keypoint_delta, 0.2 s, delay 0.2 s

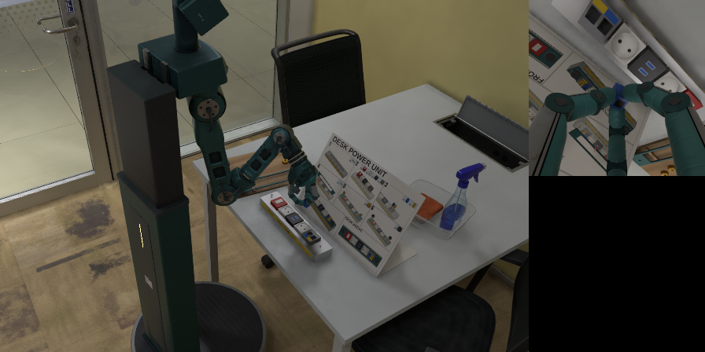R 168 1184 1376, 17 99 0, -69 12 72, 11, tips 0 -10 151, 14 8 153, -14 8 153. Base. Camera 1323, 2 62 78, 100 -2 0

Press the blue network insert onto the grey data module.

R534522431458506503472499503t500514492i469488479m531488479 B500500500
